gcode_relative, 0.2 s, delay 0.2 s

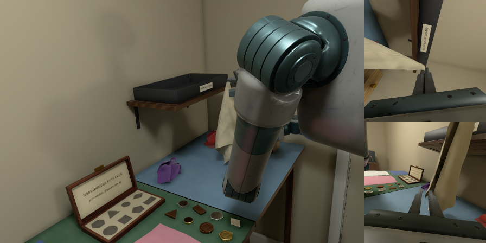R 587 -127 147, 32 94 -13, 95 -32 0, 20. L 653 -125 400, 96 -26 -3, 12 32 94, 2. Base. Camera -258 605 589, 85 -44 -30, -48 -87 -8

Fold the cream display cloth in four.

T2 G91 G1 X0.0 Y0.0 Z0.0 A0.0 B0.0 C0.0 S5.4
